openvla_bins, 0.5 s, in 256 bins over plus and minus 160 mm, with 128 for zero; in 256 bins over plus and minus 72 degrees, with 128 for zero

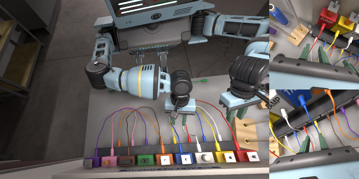R 193 143 571, 16 80 58, -95 -2 30, 30. L 375 104 489, 25 77 58, -96 28 4, 30. Base. Camera 734, -14 -40 -91

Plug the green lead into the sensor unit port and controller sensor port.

52 87 138 136 139 159 68 129 83 165 123 115 97 69 128 128 128
